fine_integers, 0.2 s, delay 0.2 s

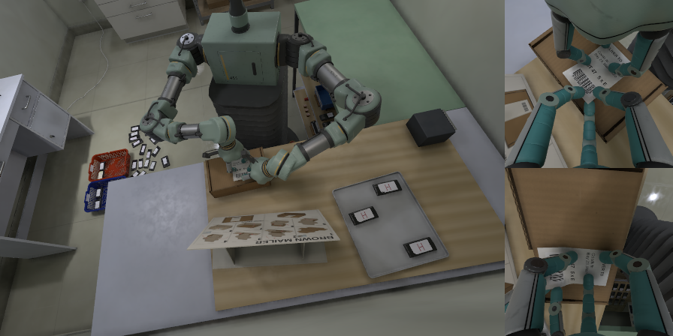R 439 15 947, 0 0 -100, -100 9 0, 39, tips 0 -28 147, 23 13 146, -25 13 146. L 486 80 957, -15 -58 -80, -96 -9 26, 15, tips 0 16 146, 13 -8 147, -14 -7 147. Base. Camera 824 261 1785, -40 -19 -90, -17 98 -13
43916,1452,94653,21185,-23177,-76,3909,0,-2796,14657,2300,1333,14606,-2465,1346,14645,48584,7994,95745,19426,-16234,3588,1542,0,1587,14646,1341,-808,14666,-1401,-688,14698,0,0,0

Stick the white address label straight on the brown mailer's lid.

43938,1437,93819,21212,-23190,-18,4279,0,-2801,14662,2669,1529,14916,-2428,1435,14685,49050,8506,95682,19703,-16455,3459,1551,0,1642,14646,1392,-853,14667,-1326,-799,14658,0,4,-3
